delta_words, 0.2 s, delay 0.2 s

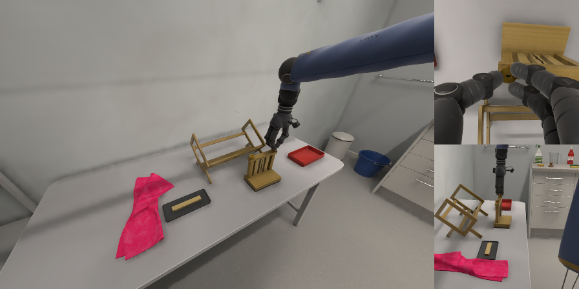R 299 400 629, -1 100 0, -90 -1 -43, 7, tips 0 -16 177, 15 14 178, -15 13 178. Base. Camera 596, 0 53 85, 100 0 0

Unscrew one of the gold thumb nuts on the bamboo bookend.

R left 2 down 7 away 1 ccw 47 tipright 1 open 4t500500500i500502502m500505502 B500500500
